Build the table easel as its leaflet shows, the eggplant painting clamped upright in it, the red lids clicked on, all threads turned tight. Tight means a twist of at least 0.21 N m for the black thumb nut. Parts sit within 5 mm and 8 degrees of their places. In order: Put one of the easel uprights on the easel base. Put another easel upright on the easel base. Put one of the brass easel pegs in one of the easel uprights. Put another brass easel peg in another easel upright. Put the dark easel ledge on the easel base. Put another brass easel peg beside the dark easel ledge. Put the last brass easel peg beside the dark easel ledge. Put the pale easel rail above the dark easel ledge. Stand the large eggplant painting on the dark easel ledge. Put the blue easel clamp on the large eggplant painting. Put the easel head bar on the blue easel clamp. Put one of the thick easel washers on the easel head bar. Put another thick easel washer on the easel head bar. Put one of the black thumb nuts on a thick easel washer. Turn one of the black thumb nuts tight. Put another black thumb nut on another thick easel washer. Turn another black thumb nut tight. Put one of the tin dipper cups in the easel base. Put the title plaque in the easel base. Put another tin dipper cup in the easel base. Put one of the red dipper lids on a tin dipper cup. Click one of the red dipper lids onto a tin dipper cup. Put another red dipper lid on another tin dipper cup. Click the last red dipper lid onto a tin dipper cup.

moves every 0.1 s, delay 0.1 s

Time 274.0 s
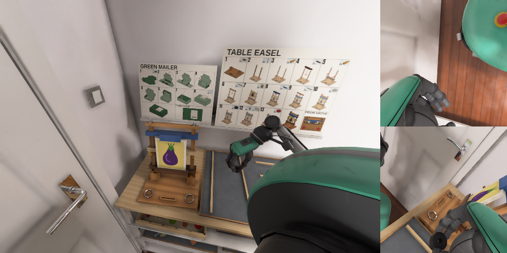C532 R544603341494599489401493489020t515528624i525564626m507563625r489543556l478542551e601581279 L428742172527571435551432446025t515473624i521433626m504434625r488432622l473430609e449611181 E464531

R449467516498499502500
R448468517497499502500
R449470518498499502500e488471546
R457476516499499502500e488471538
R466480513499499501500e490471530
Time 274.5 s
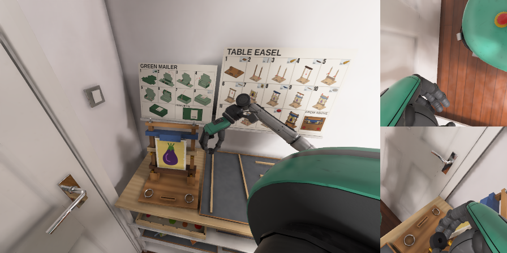C532 R518586349493599485401491486021t515528624i525564626m507563625r489543556l478542551e597565303 L428742171527571435551432446025t515473624i521433626m504434625r488432622l473430609e450611180 E464531

R470483512499500501500e487477526
R471484513499501502500e479493524
R469484515e469509524
R466484516499500501500t504520494e462513525
R463483517499499500500
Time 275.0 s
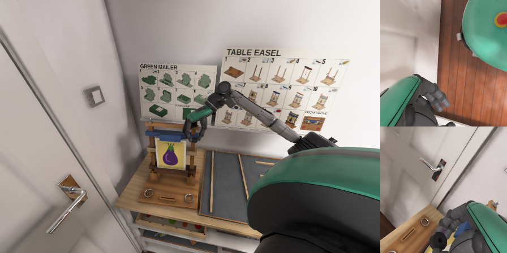C532 R501577356492598482402490486021t515528624i525564626m507563625r489543556l478542551e583563317 L428742172527571435551432446025t515473624i521433626m504434625r488432622l473430609e449611180 E464531

R455480521
R449477524500500500500
R447477527500500499500
R447479530500501498500
R449482532
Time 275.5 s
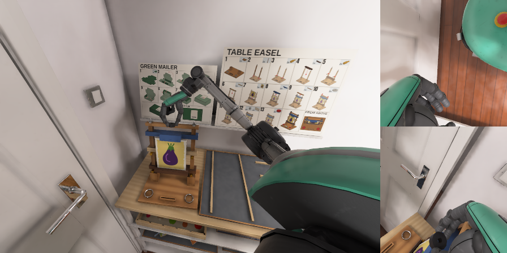C532 R475566369495598479401492485021t516528624i525564626m507562625r489543556l478542551e550559331 L428742172527571435551432446025t515473624i521433626m504434625r488432622l473430609e449611180 E464531

R452487532501501499500
R459493528502501499500
R468499522502501499500
R479505516502501499500
R488508510
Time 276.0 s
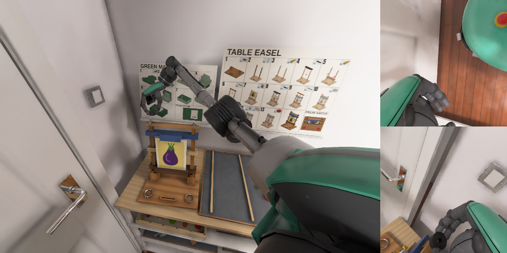C532 R455563382498598480401495486021t516528624i525564626m507562625r489543556l478542551e522539330 L428742172527571435551432446025t515473624i521433626m504434625r488432622l473430609e450611180 E464531

R495508505t501521494i497487496
R499506502
hold
R500501501
hold
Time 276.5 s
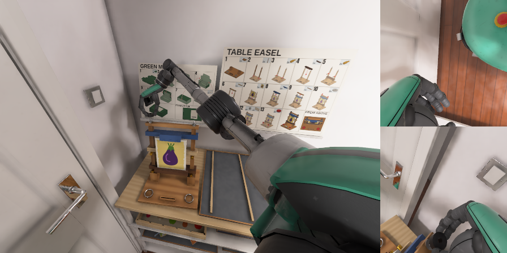C532 R453566383497598481401495487021t516528625i524564626m507563625r489543556l478542551e519538330 L428742172527571435551432446025t515473624i521433626m504434625r488432622l473430609e449611180 E464531

hold
R500501500
R500503500
R499505499499500500500
R499506499
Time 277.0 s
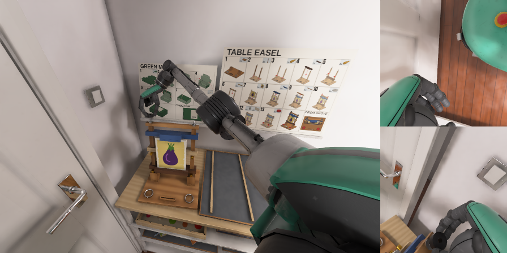C532 R453567383498598481401495487021t516528625i524564626m507563625r489543556l478542551e519539330 L428742172527571435551432446025t515473624i521433626m504434625r488432622l473430609e449611180 E464531

R499507499499500500500
R499507499
R499506499
R500505499
R500504499
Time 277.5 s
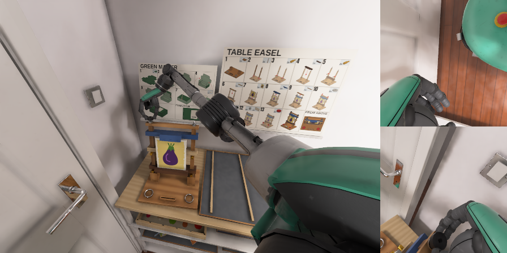C532 R452571382498598480401495487021t515528625i524564626m507563625r489543556l478542551e520542330 L428742172527571435551432446025t515473624i521433626m504434625r488432622l473430609e449611180 E464531

R500503499
hold
hold
R500501500500512497500
R500501500499524495500
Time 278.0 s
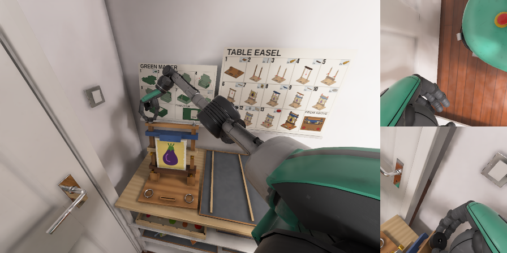C532 R452572382498598480400497494021t515528625i524564626m507563625r489543556l478542551e523545331 L428742172527571435551432446025t515473624i521433626m504434625r488432622l473430609e450611180 E464531

R501501500499528495500
R500501500499533494500e529517502
R500501499499543492500
R500501499499550491500
R499501499499553490500
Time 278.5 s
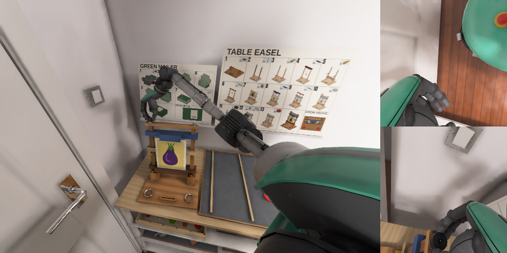C532 R452571382497598480421510560021t514528625i524564626m507563625r489543556l478542551e536554332 L428742172527571435551433446025t515473624i521433626m504434625r488432622l473430609e449611180 E464531

R499500500499554490500
R499500500499554490500
R499500500499554489500
R499500500498553489500
R499500500499551490500
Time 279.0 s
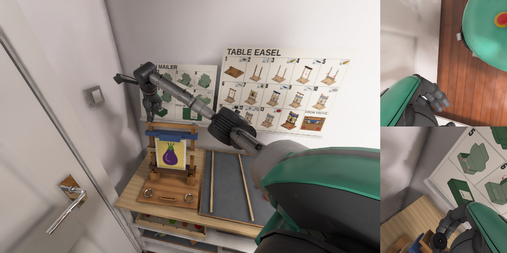C532 R452572382495598480509520597021t514528625i524564626m507563625r489543556l478542551e524549330 L428742172527571435551432446025t515473624i521433626m504434625r488432622l473430609e450611180 E464531

R499499499499545490500
R500499500499540491500
R500499500499530493500
R500499499499516496500
hold
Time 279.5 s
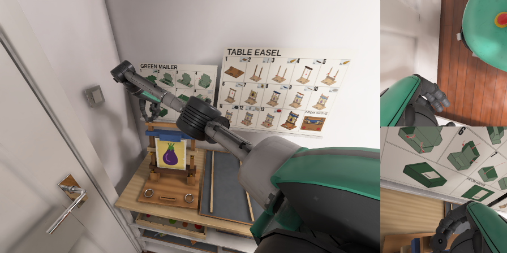C532 R452572382496598481567517573021t514528625i524564626m507563625r489543556l478542551e504539322 L428742172527571435551432446025t515473624i521433626m504434625r488432622l473430609e450611180 E464531

hold
hold
Rt505521493
Rt503512497i499493498m500496498
Rt500501500i500499500m500499500
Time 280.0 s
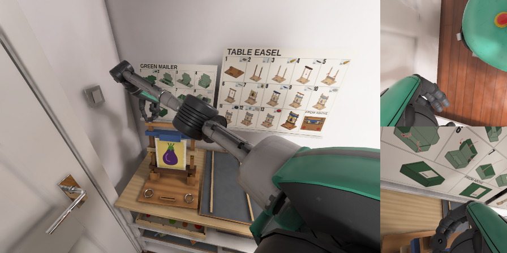C532 R452572382496598481567517572021t514527625i524564626m507563625r489543556l478542551e503539322 L428742172527571435551432446025t515473624i521433626m504434625r488432622l473430609e450611180 E464531

Rt499499500i500501500m500501500
Rt499499500i500502500m500502500
Rt500499500i500502500m500502500
Rt500498500i500503500m500503500
Rt501497500i500504500m500505500r500499502l500499501
Rt501498500r500498506l501498505
Rt501500500r500499504l500498504
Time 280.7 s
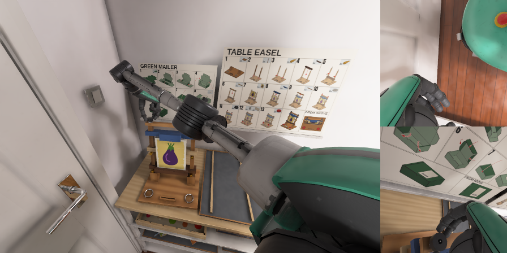C532 R452572382496598481567517572032t514523625i524569626m507569625r490542558l478541552e503538322 L428742172527571435551432446025t515473624i521433626m504434625r488432622l473430609e450611180 E464531

Rr501497504l501498506
R500500500500492502500r501498504
R500500500499477505500l501500504e531516517
R502501501499465508500r500500502l500500502
R502501501498458509500r500500502l500500501
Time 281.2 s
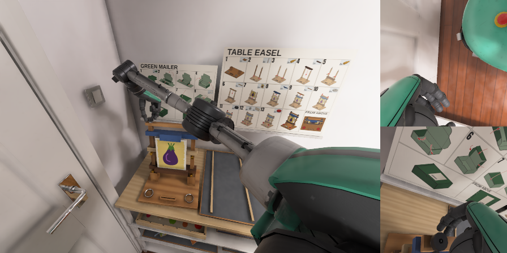C532 R452572382496598479541521589032t515523625i524570626m507570625r491539564l479539559e514544327 L428742172527571435551432446025t515473624i521433626m504434625r488432622l473430609e450611180 E464531

R501500501498452510500
R499499500498449510500r499501501e537512509
R499500500498449509500
R499500500499449509500
R500500500500448510500
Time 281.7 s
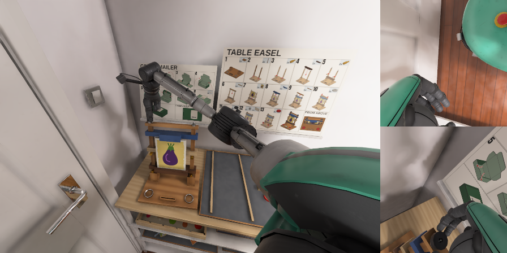C532 R452572382501597474451523584032t515523625i524570626m507570625r490540566l478539559e531551332 L428742172527571435551432446025t515473624i521433626m504434625r488432622l473430609e449611181 E464531

R500500501501448511500
R500500501501449511500
R500500500501453510500
R500499500501458508500
R499499500501465507500
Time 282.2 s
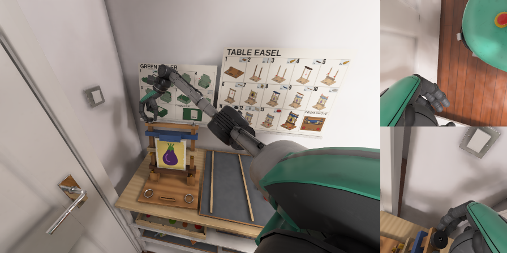C532 R452572382504598480401507513032t515523625i524570626m507570625r490540566l478539559e526548331 L428742172527571435551432446025t515473624i521433626m504434625r488432622l473430609e449611180 E464531

R499500499501480504500
R500500499
hold
R501499500500500500500
hold
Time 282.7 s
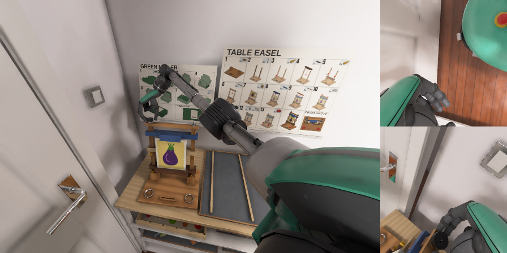C532 R452572382504598481400503496032t515523625i524570626m507570625r490540566l478539559e521544330 L428742172527571435551432446025t515473624i521433626m504434625r488432622l473430609e449611181 E464531

R500500500
Rt500506500i500494500m500496500
Rt500507500i500493500m500495500
Rt500507500i500493500m500495500
Rt500502499i500499499
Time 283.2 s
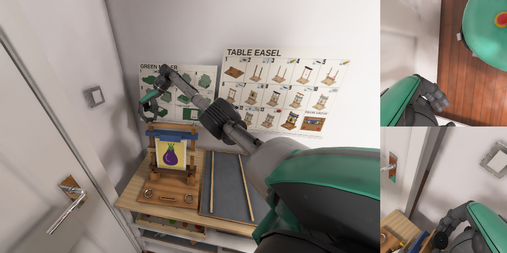C532 R452572382504598481400503496024t515527625i524566626m507566626r490540566l478539559e521544330 L428742172527571435551432446025t515473624i521433626m504434625r488432622l473430609e449611181 E464531

Rt501508497i499494498m500497498
Rt502516495i498491497m499494497r500500497l501501498
Rt502523493i498487497m499491496
Rr500500497l501500497
R500499501500506499500r500500497l501500498
R499499502499522495500t503521493i498488496l500500498
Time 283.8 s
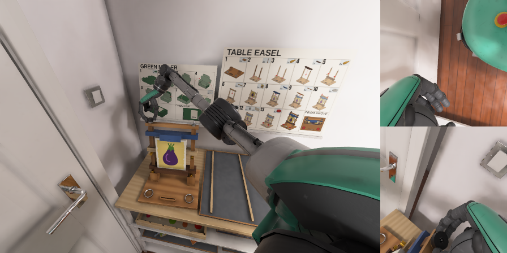C532 R452572382504598481400503497021t514529624i524565626m506565625r490540562l479540557e522545330 L428742172527571435551432446025t515473624i521433626m504434625r488432622l473430609e449611181 E464531

R498499502499538493500r500500497l500500498
R499499501499546492500e526516504
R500498501499550491500r500501497l500501498
R499498501499551490500
R499498501499551490500t504521493r500501498l500501498
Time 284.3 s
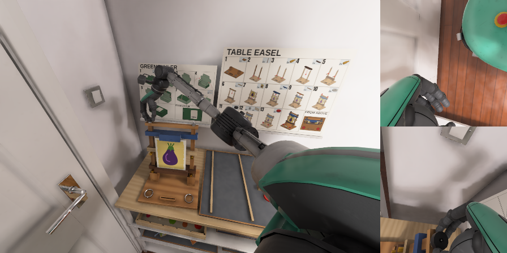C532 R452572382502597476426518565021t514529624i524565626m506564625r490540558l478540553e532551332 L428742172527571435551432446025t515473624i521433626m504434625r488432622l473430609e449611180 E464531

R499498501499551490500
R500498501499552490500
R500498501499552490500r500501499l500501499
R500497501499551490500e462478490
R500497500499545491500
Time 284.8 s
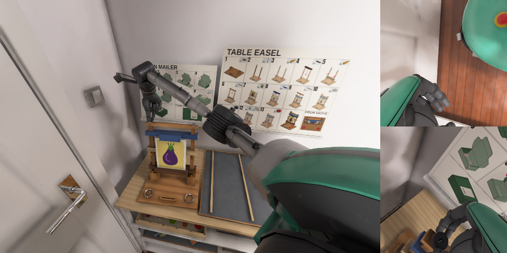C532 R452572382495596473514527595021t514528624i524564626m506564625r490541557l478542552e518545329 L428742172527571435551432446025t515473624i521433626m504434625r488432622l473430609e449611180 E464531

R500497500499538492500r500501499
R500497501499533493500
R501497500500522495500
hold
hold
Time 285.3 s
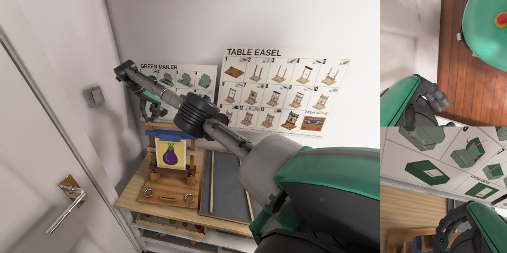C532 R452572382492597476566523571021t513528624i524565626m506564625r490542556l478542551e503537322 L428742172527571435551432446025t515473624i521433626m504434625r488432622l473430609e450611180 E464531

R501497501t504518495i498491497m500494498
Rt502507498i499496499m500498499
Rt500499500i500501500m500501500
Rt500499500m500501500
Rt500499500i500502500m500502500
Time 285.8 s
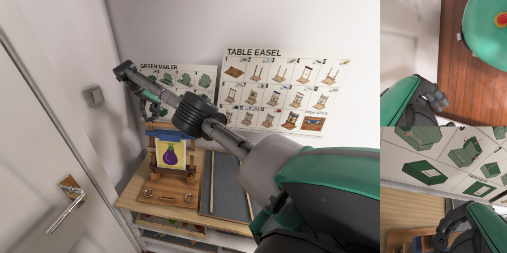C532 R452572383492597477567523571025t513526625i524566626m506565625r490542556l478542551e503536321 L428742172527571435551432446025t515473624i521433626m504434625r488432622l473430609e450611180 E464531

Rt500499500i500503500m500502500
Rt500498500i500504500m500503500
Rt501498500m500502500
Rm500501500
Rr500500501
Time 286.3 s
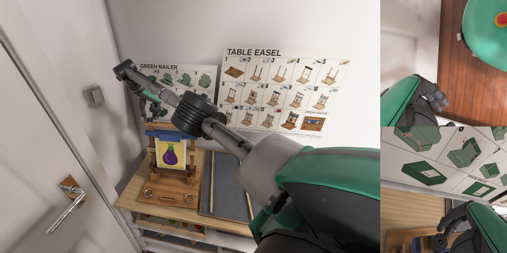C532 R452572383492597476566523571031t513523625i524570626m506569625r490542556l478542551e503536321 L428742172527571435551432446025t515473624i521433626m504434625r488432622l473430609e450611180 E464531

R500500500500499501500r500498503l500500503
R500500500500487503500t501501500m500501500r500498506l501498505
R500500500500474505500r500499504l501497504
R501500501500467506500l501498504
R501500500501460508500r500500502l501499503
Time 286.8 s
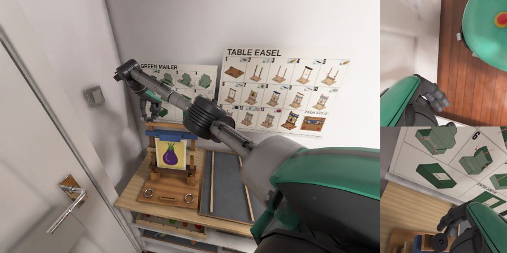C532 R452572383494596474539526588031t514524625i524570626m506569625r490541561l479539556e513543327 L428742172527571435551432446025t515473624i521433626m504434625r488432622l473430609e450611180 E464531

R500500500501453509500l500500502e541517513
R500500500501450510500r500500502l500500502
R499500500501449510500r500500502
R499501500501449510500r500500502
R500500500500449510500r500500502
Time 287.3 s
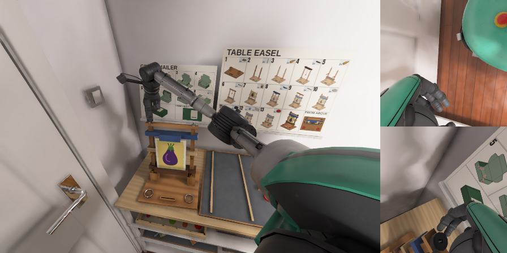C532 R452572382501597475449522583031t515524625i524570626m506570625r490540564l479539559e530551332 L428742172527571435551433446025t515473624i521433626m504434625r488432622l473430609e449611181 E464531

R500500501500449510500
R499500501501450510500
R499500500501455509500
R500499499501461508500
R500499500500467507500
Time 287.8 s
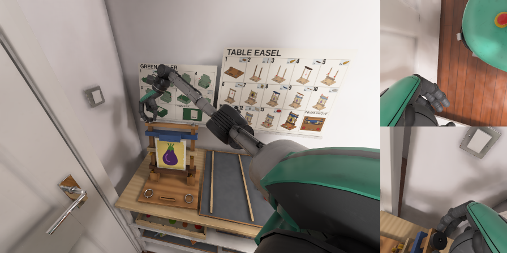C532 R452572383504598480401507514031t515524625i524570626m506570625r490541566l479539559e525547331 L428742172527571435551432446025t515473624i521433626m504434625r488432622l473430609e449611181 E464531

R500500500500480504500
hold
R501500500501499500500
hold
R501500500500500500500
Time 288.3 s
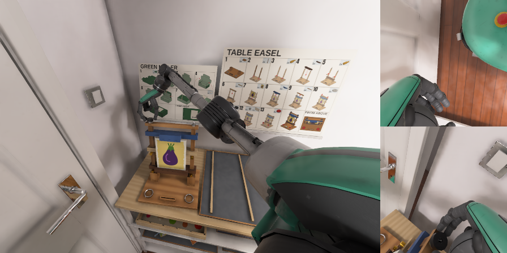C532 R452572383504598481400503496031t515524625i524570626m506570625r490541566l479539559e520543330 L428742172527571435551432446025t515473624i521433626m504434625r488432622l473430609e449611181 E464531

Rt500504500i500496500m500498501
Rt500506500i500494500m500496501
Rt500506500i500494500m500495500
Rt500501499i500498499m500494499
Rm500494499
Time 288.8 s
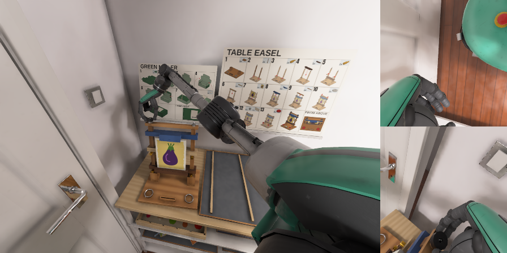C532 R452572383504598481400503496024t514527625i524566626m506565626r490541566l479539559e520543330 L428742172527571435551432446025t515473624i521433626m504434625r488432622l473430609e449611181 E464531

Rt501510498i499494499m500496499
R500499500t502517496i499491498m500495498r500500497l501500497
Rt502519495i499491498m500495497
R500499500500503499500t502517495m500494497r500500497
R500499501500516497500r500500497l501500497
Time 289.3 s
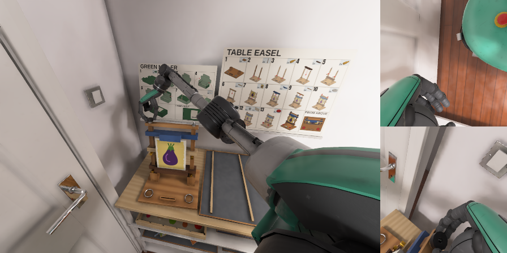C532 R452572383504598481400504497022t514528624i524565626m506564625r490540563l479539557e520543330 L428742172527571435551432446025t515473624i521433626m504434625r488432622l473430609e449611181 E464531

R500500501500529495500
R500500500499538493500r500500497e529518504
R500500500499545492500t503518495i498490497m500493497r500500497l500500498
R500500500499550491500t503520494i498489497m500492497l500500498
R500499500499551490500t504522493i498488496m499491496r499501498l500501498
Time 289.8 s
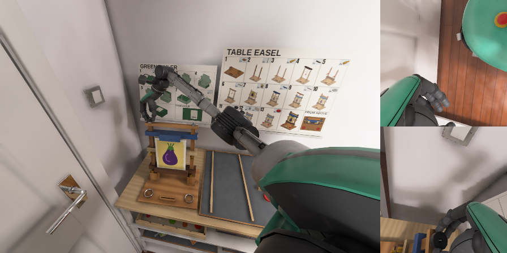C532 R452572383502597476425517564021t514528624i524565626m507564625r491540558l479539553e532551332 L428742172527571435551432446025t515473624i521433626m504434625r488432622l473430609e449611181 E464531

R499499500499551490500
R499499501499552491500r499501499l500501499
R500499501499552491500i498489497m500492497r500501499l500501499
R500498500498551490500
R500498500498548490500
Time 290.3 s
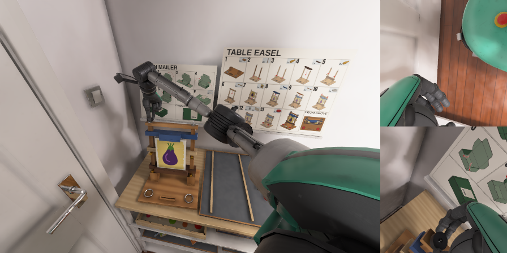C532 R452572383495596474512526596021t514528624i525564626m506564625r490542557l479541551e521547330 L428742172527571435551433446025t515473624i521433626m504434625r488432622l473430609e449611181 E464531

R499498500499542491500r500501499l500501499
R500498500499536493500
R500498500499529494500
R500498500499517496500
hold
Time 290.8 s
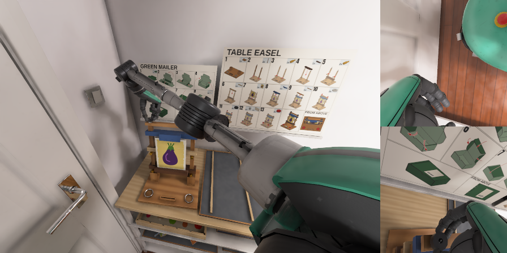C532 R452572383492597476566523572021t513528624i525564626m506564625r490542556l478542551e503537321 L428742172527571435551432446025t515473624i521433626m504434625r488432622l473430609e449611181 E464531

hold
R501498501t505520494i498490497m500492497r500501500
Rt502509498i499495499m500496499
Rt499500500i500501500m500501500r500499500
Rt500499500i500501500m500501500r500499500
Rt500499500i500502500m500502500
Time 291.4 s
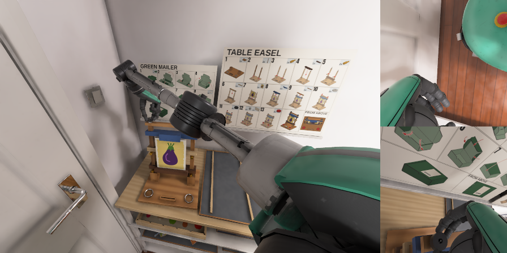C532 R452572383493597476567523571024t513526625i525565626m506565626r490542556l478542550e502536321 L428742172527571435551432446025t515473624i521433626m504434625r488432622l473430609e449611181 E464531

Rt501499500i500503500m500502500
Rt501498500i500504500m500504500
R500500500500500500500t501497500
Rt501498499i500502500
hold
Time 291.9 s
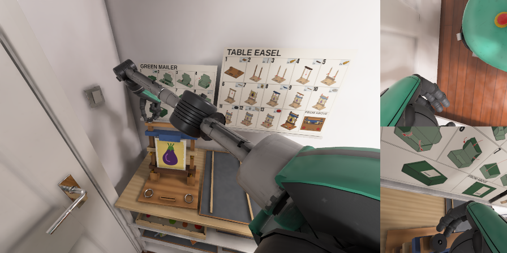C532 R452572383492597476566523571032t513522625i525569626m506569626r490542556l478542550e502536321 L428742172527571435551432446025t515473624i521433626m504434625r488432622l473430609e449611181 E464531

R500500499t501501500r500499502l500500502
R500500500500490502500r500499506l500499503
R500500500500477505500i499500500r500499505l501498506e533519520
R501500500501469506500t501501500l500499503
R501501500501463507500r500500502l501498503
